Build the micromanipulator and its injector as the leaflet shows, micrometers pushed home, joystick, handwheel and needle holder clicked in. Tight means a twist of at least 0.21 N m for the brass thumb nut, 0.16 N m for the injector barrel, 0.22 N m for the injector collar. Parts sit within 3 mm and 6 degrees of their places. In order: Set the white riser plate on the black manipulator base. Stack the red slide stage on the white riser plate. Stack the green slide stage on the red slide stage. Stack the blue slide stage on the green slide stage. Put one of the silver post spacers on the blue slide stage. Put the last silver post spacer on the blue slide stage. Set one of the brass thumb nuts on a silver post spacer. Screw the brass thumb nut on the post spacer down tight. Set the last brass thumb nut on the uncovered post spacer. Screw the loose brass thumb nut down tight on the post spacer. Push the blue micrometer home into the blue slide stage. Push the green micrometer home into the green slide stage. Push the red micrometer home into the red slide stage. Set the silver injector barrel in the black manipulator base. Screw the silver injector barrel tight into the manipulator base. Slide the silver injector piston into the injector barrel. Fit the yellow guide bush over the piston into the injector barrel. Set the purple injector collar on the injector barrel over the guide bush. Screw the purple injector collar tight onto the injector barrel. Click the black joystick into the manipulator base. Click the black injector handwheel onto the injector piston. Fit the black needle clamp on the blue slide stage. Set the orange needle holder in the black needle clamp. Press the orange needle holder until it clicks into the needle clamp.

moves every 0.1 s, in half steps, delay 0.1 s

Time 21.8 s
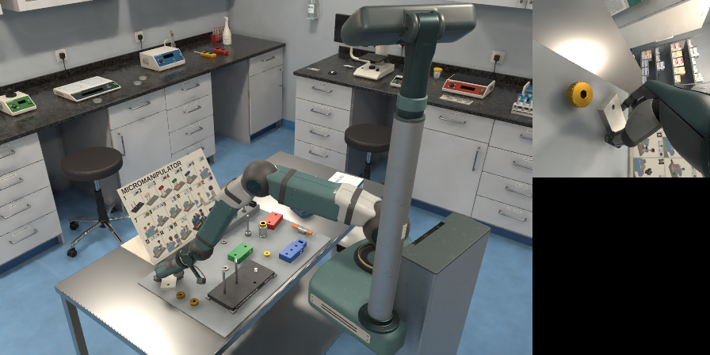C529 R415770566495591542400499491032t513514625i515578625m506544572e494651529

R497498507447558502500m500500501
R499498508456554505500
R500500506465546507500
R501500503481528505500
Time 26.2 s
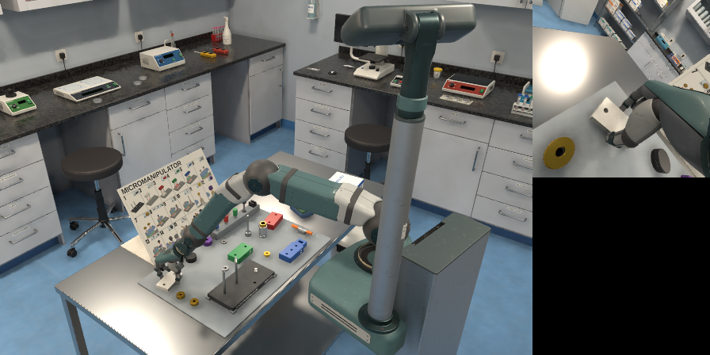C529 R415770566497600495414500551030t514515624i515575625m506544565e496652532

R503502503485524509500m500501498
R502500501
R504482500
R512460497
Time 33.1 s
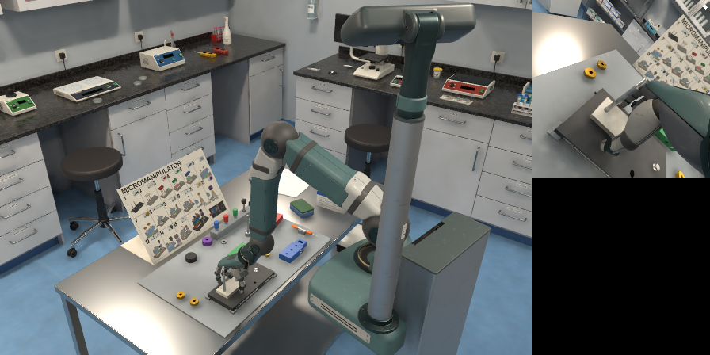C529 R468760553499600499416499554052t515499624i515589625m506543573e509621533

R502406501t500505500
R502408501
R499410502t500503500
R508428527501504498500
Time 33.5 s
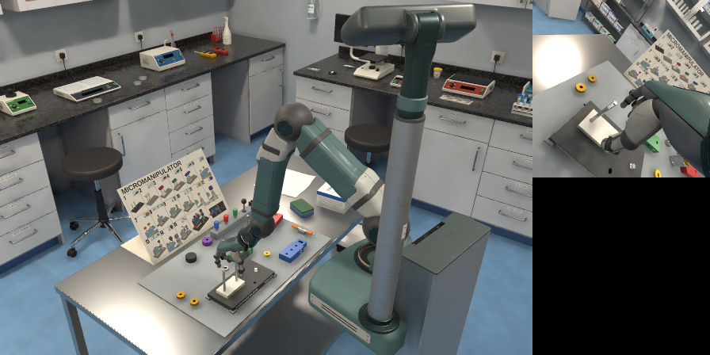C529 R468741553498600499416499554047t515504624i515589625m506544574e519605526

R525462574503512497500
R538492610504518495500
R543510629504520495500
R546516632506522496500
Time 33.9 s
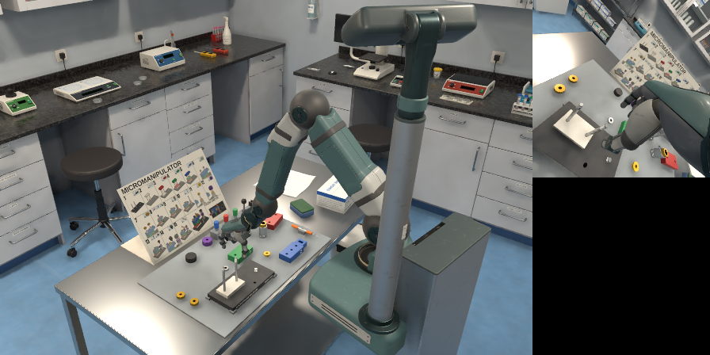C529 R473736569500600501421500561046t515505624i515589625m506544574e526604533

R548518633506520496500
R550520634506520496500
R550524634504518495500
R550526634504516495500
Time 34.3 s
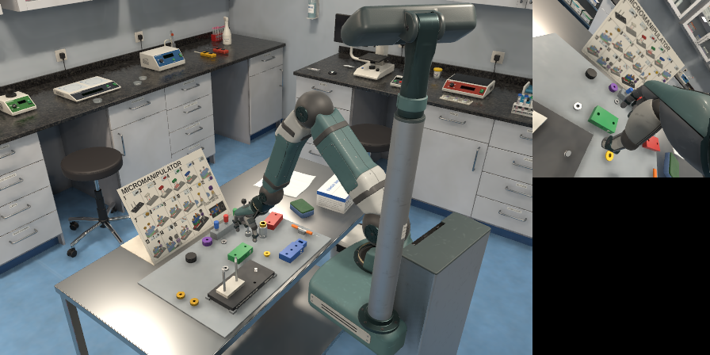C529 R484741599504600504432500573046t515505624i515589625m506544574e530610546

R550526634506516496500
R548526633506514496500
R549528631506512496500
R549532631504512495500
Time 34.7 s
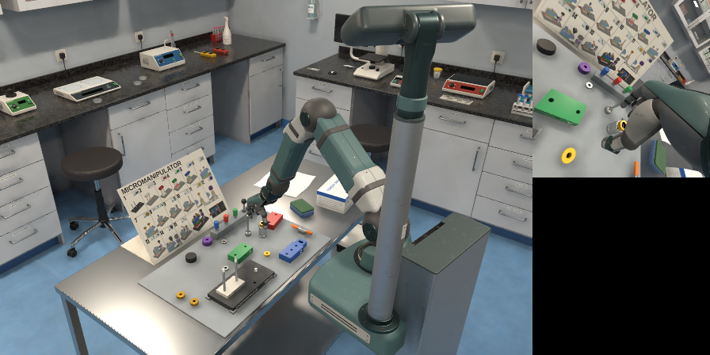C529 R493746626508600506440500580046t515505624i515589625m506544574e535621558

R547534631504510495500
R543538620504508495500
R538540601506506496500
R527538570
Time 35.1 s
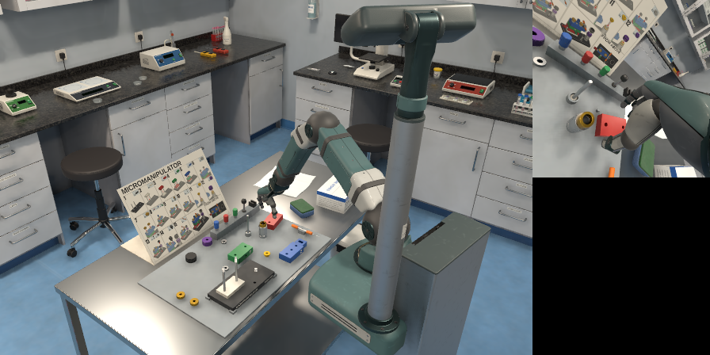C529 R502754650512599507445501583046t515505624i515589625m506544574e539637568

R514530534
R505522509
R500514500
R500506500
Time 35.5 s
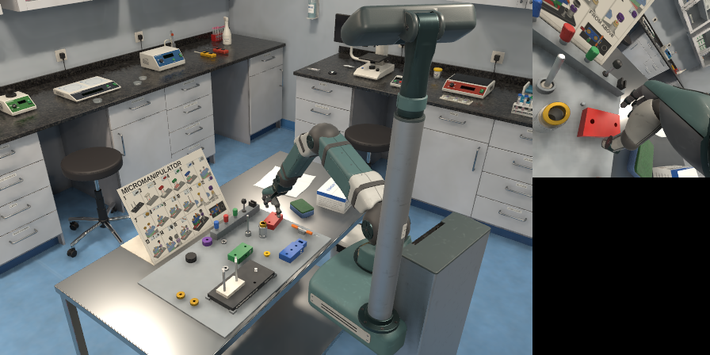C529 R504759654512599508445500584046t515505624i515589625m506544574e540643571

R500504500500500500500
hold
R500500500
hold
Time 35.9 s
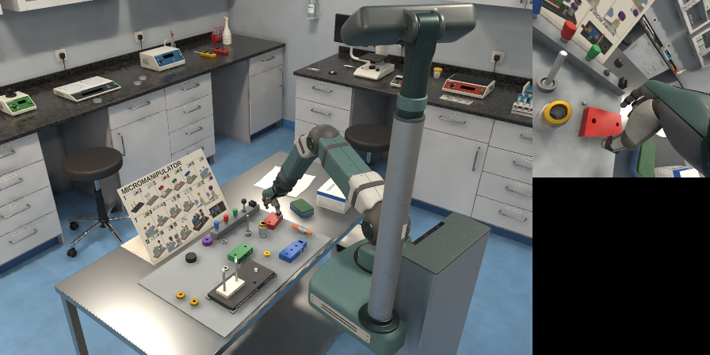C529 R504759654512599508445500584046t515505624i515589625m506544574e540643571

R501510498
R500530496
R500540496
R501538498
R500526500
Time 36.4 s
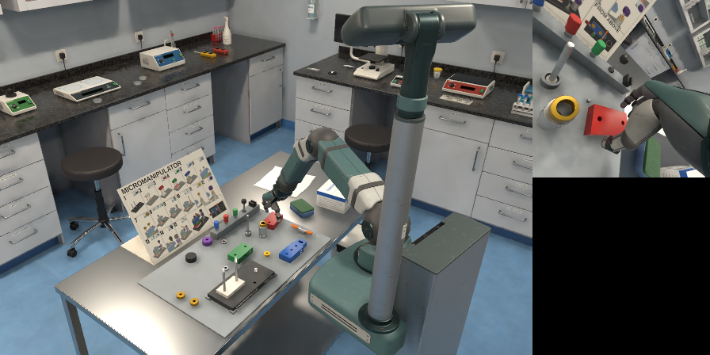C529 R504766653512599508445500584046t515505624i515589625m506544574e539648572

R500512500
hold
hold
R501500503494512508500
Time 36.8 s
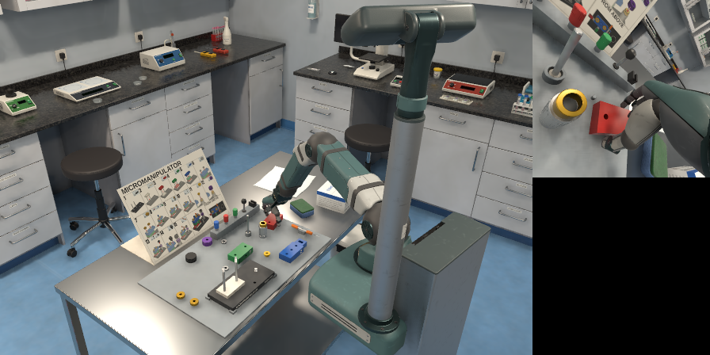C529 R504768653512599508445500584046t515505624i515589625m506544574e539650572

R503500503490528518500
R505500504488538523500
R506498502488542528500
R506498500489544530500
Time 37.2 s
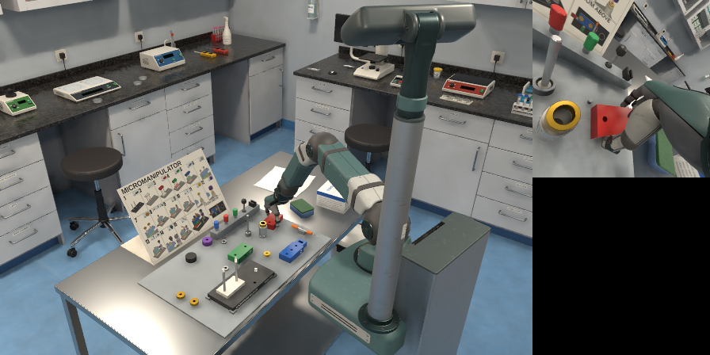C529 R504768654500600500463500593046t515505624i515589625m506544574e540650573

R506500500493544532500t501500501
R508502501495542533500
R509502499497542533500t501501501i500499500
R510502498500540535500
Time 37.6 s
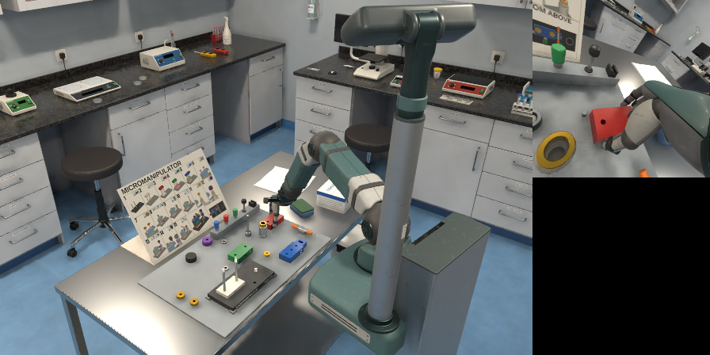C529 R504768654474596500498500600048t514504625i515589625m506544574e542649573

R508502497502538536500t501501500i500497500
R508504497503534534500t501504500i500494500m500500499
R505504498504526528500t501509500i500490500m500500497
R503502499500504504500t501510500i500490500
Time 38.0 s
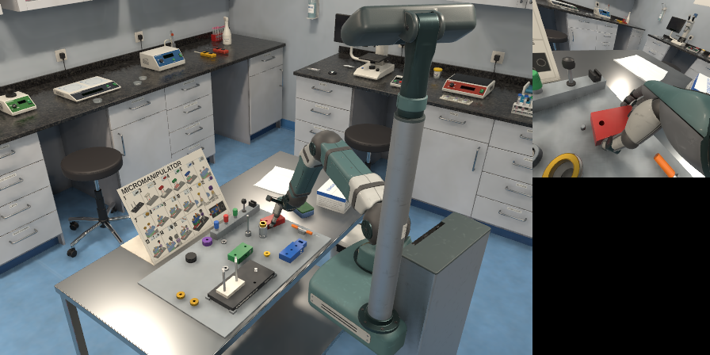C529 R505768653453588511522500598045t514505624i515586625m506544573e543650573

R498500504498480480500i500492500m500500497
R494500504497462462500t501506500i500495500m500500497
R492500503497452455500t501504500i500497500m500500497
R492500503502448455500m500500497
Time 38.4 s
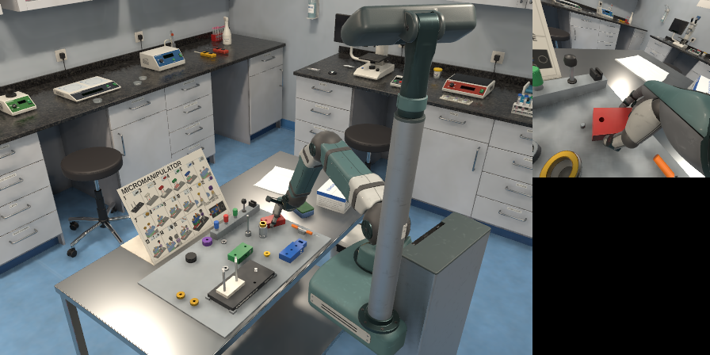C529 R504768653468595502504499600037t515511625i515581625m506544569e542650573

R493500501505446458500i500498500m500500499
R492502499507450464500t500497500i500504500m500500501
R494502500508460471500t500493500i500509500m500500506
R496502498506476485500m500500506
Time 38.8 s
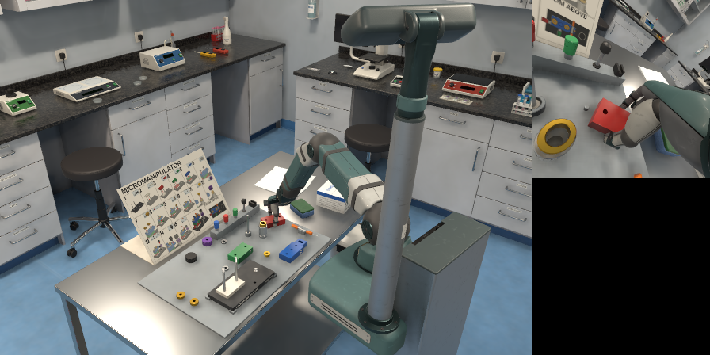C529 R504769654499600500465500594039t515509625i515583625m506544570e540651573

R498500499502492494500m500500505
hold
R500500500500500500500
hold
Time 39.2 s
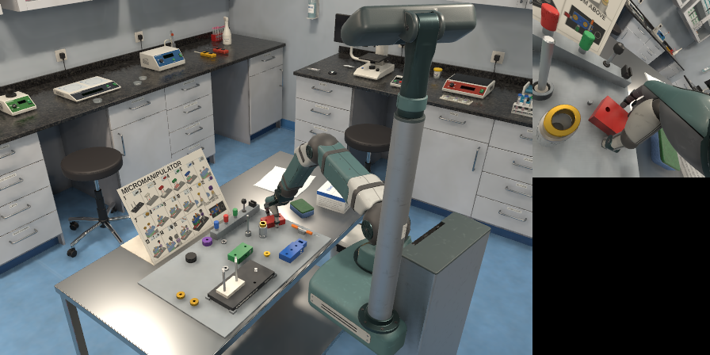C529 R504769653502600501461500592046t515505625i515588625m506544574e540651573

hold
R499500497501496498500t500501500i500499500
R499500497502494496500t500505500i500494500m500500499
Rt500500499i500499500m500499500
R500500500501498498500t500504500i500495500m500500499
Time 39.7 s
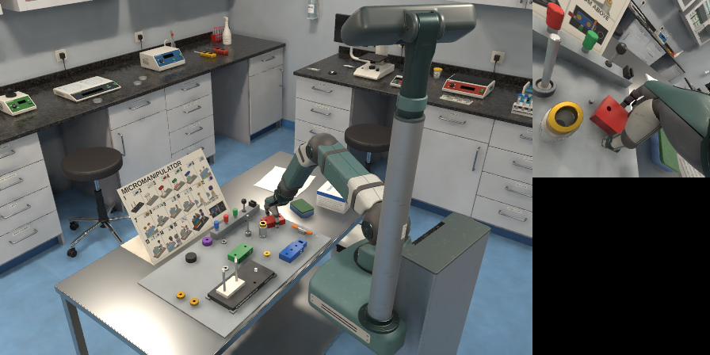C529 R504769653503600501458500591042t515507624i515585625m506543574e540651573

Rt500499500i500502500m500500501
hold
Rt500504500i500495500
Ri500495500
Ri500495500
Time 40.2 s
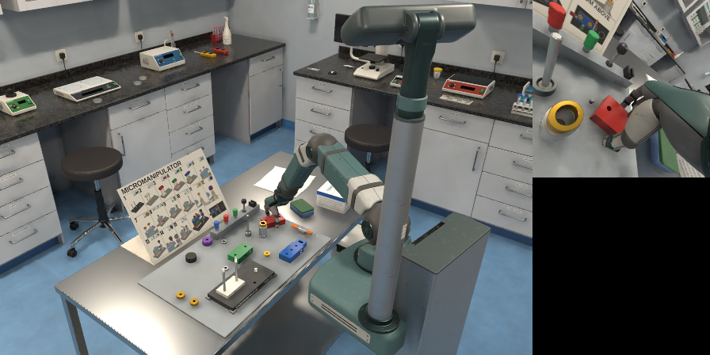C529 R504769653504600502458500591037t515511624i515581625m506543575e540651573

Rt500504500i500495500
Rt500504500i500495500
Ri500495500
Rt500504500i499500500
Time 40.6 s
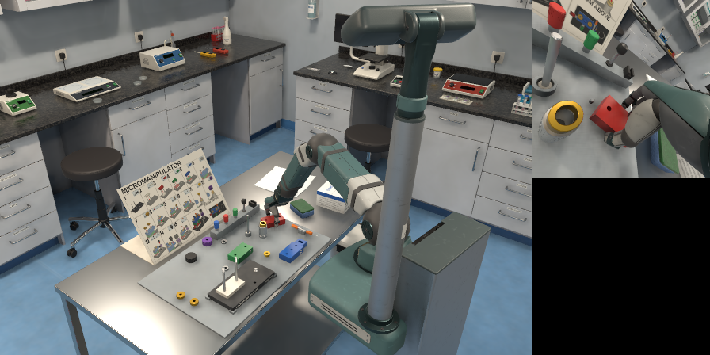C529 R504769653504600502458500591031t515515624i515578626m506544574e540651573

Rt500501500i500498500m500500499
Rt500505499i500494499m500500498
Rt501508499i501489498m500500497
R500500500499502502500t501509499i501489498m500500497
R503500499497512507500t500510499i501488499m500500497
R504500500494522515500i501489499m500500497
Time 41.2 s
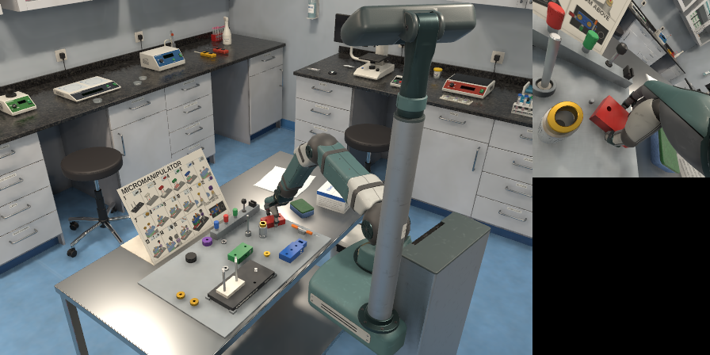C529 R504769653500600500463500593029t514516624i515576625m506544571e540651573

R504500500493530521500t501510499m500500497
R506502500494534524500m500500497
R506502500494534526500
R506502500496534524500t504511499m500500497
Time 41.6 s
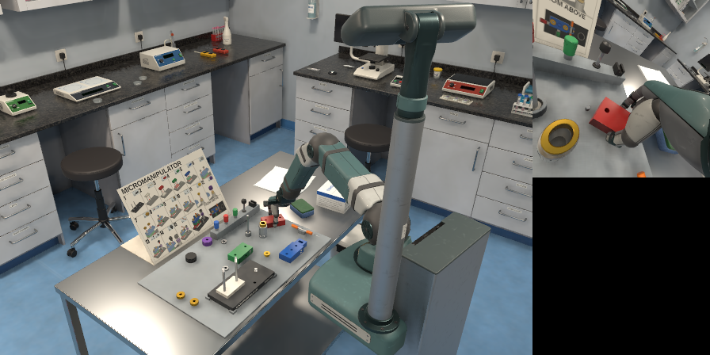C529 R504769653483598498486500599029t513516624i515576625m506544567e541651573

R506502500496532524500
R506502500497528523500m500500497
R506502500499516513500
R504496500500506504500
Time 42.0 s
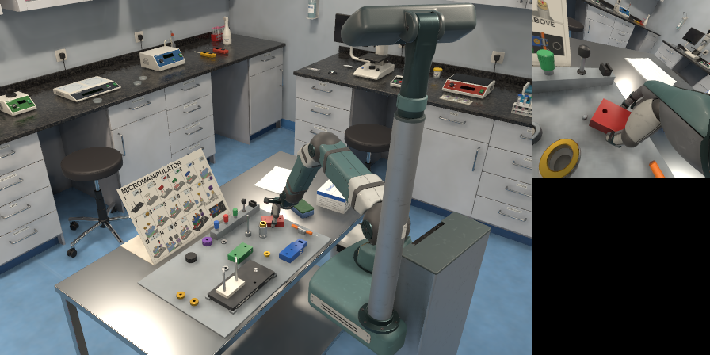C529 R504769653471596500501500600029t514516624i515576625m506544564e542650573

R503474499t504511499m500501499
R499446497501498498500
R491416485498480484500
R481402468494458467500t500510499m500501499
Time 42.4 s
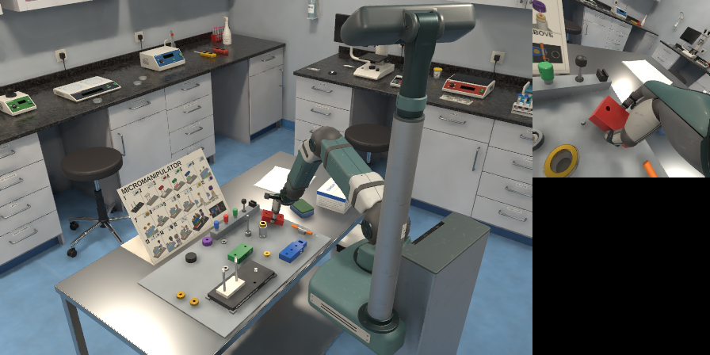C529 R504757651477597497493501600030t517516624i515576626m506545563e542642571

R473406456491444459500
R471424446490438457500
R468440441489434459500
R468450437489432460500
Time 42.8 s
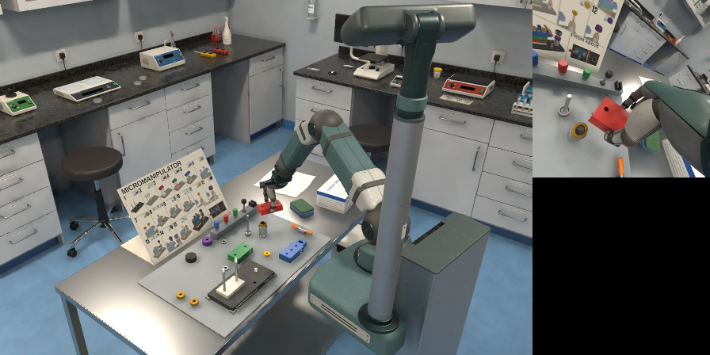C529 R499743639510599488453515587030t516516624i515576626m506545562e539628564

R467460434488432462500
R466464431489430465500
R467470430487428469500
R468474426486426470500
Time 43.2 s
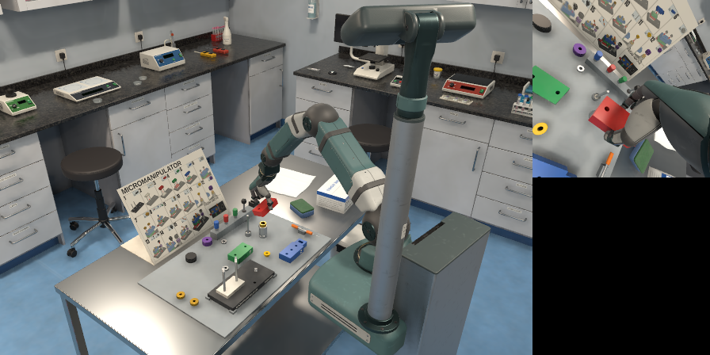C529 R495736628536593492426533558030t516516624i515576626m506545562e534622558

R468476426488426473500
R471480429487430475500t499511498
R482488455491456485500
R492494483496482494500
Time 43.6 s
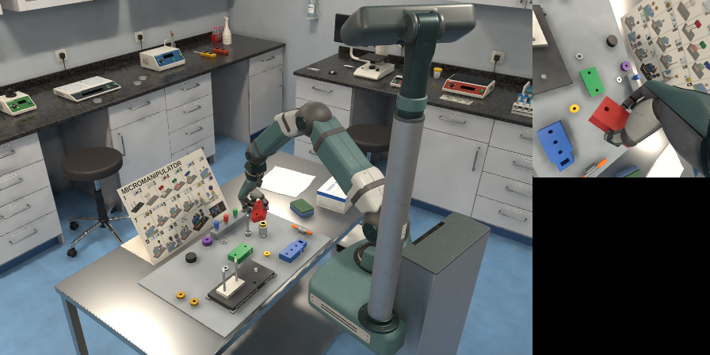C529 R490732615551586505415549518030t516516624i515576626m506545562e529619553

hold
R500500500498500499500
hold
R496498494499496497500
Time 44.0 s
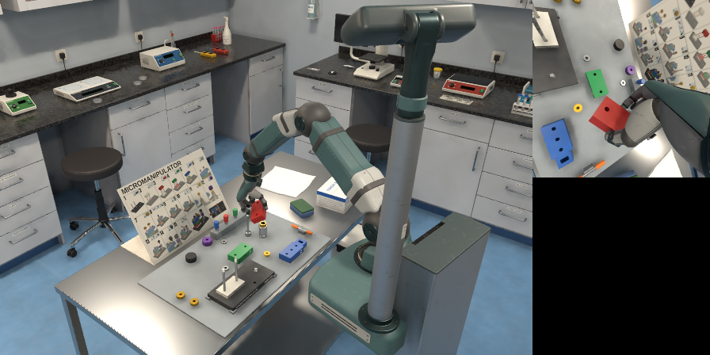C529 R490733615552586505415550517030t515516624i515576626m506545562e529620553

R489492469495470491500
R481488442489442485500
R476486429486428481500
R477486427484428482500
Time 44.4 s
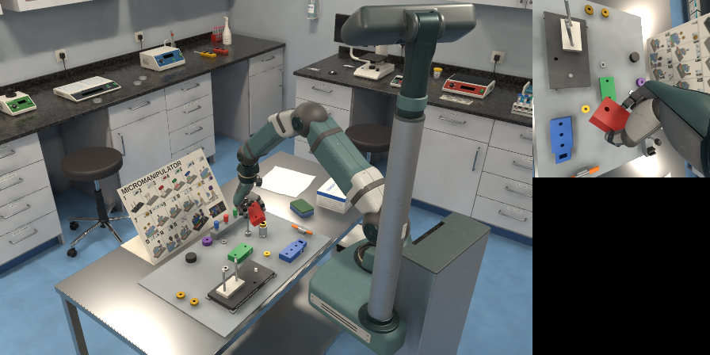C529 R486730604555581521422559478030t515516624i515576626m506545562e526618550

R478488428483428484500
R479488431480426485500
R480490429480426485500
R481492431479428487500
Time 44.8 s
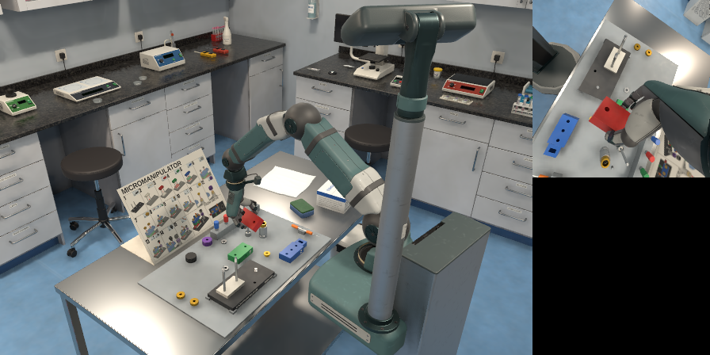C529 R481728590547579538452560436030t515516624i515576626m506545562e520617543

R483494432477430488500
R482494434475430487500
R483494437474430489500
R483496438473432491500
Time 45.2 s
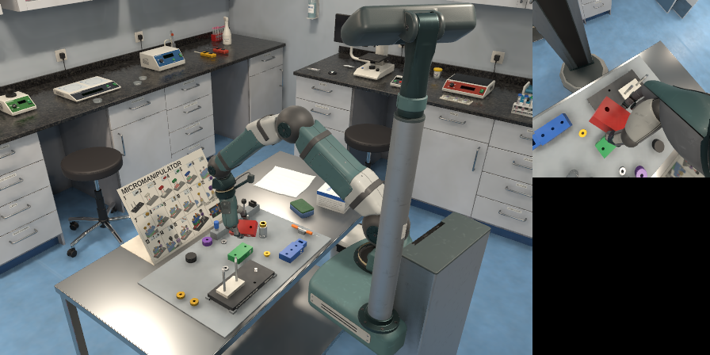C529 R477727576532584544496548412030t515516624i515576626m506545562e515617537

R484496441471432492500
R485498444471434492500
R487498444468436493500
R486500446466436492500
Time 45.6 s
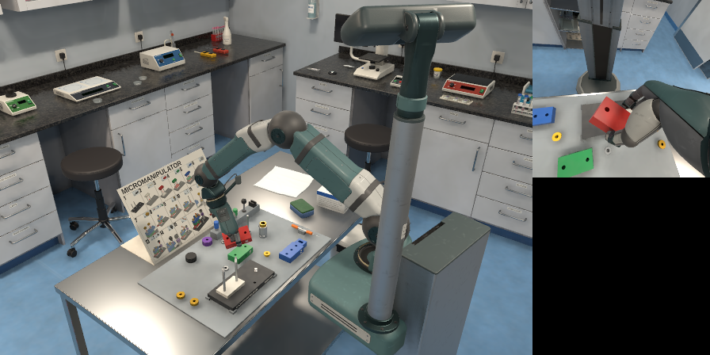C529 R473727565518590539536530412030t514516624i515576626m506545562e510619532

R484502450464438493500
R485506454464440493500
R486510461463446495500
R490514467467454495500
